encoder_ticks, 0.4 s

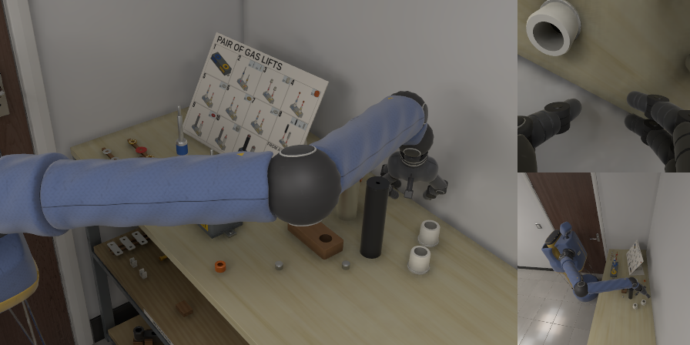R joints 110 53 -120 82 -46 14 2, 982 -451 86, 42 27 -86, -54 84 0, 54, tips 0 -39 176, 15 37 178, -15 37 178. Torso joints 550. Base. Camera -178 -1323 1114, 51 64 -57, 78 -62 0
3297,2650,677,2981,1523,2210,2076,54,0,-39,176,15,37,178,-15,37,178,550,0,0,2048

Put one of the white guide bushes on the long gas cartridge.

3306,2666,682,2991,1510,2194,2097,54,0,-39,176,15,37,178,-15,37,178,550,0,0,2048
